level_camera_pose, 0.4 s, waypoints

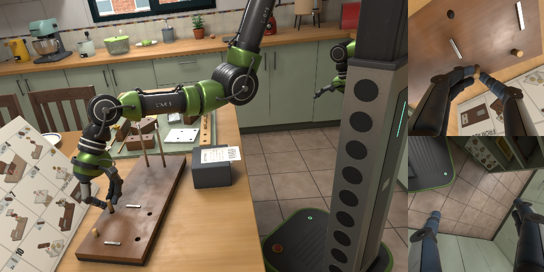R 492 529 1153, -25 91 34, -55 -42 73, 126, tips 0 -75 146, 12 74 147, -12 74 147. L -300 458 562, 2 100 3, -65 4 -76, 6, tips 0 13 146, 12 -11 147, -12 -10 146. Base. Camera 1386, -5 47 88, 99 11 0
R623632538475591534445458573126t500500500i500500500m500500500 L425614390502600503435504424006t500500500i500500500m500500500 B500500500

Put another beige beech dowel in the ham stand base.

L425619390502600503435504424002t500497499i500504499
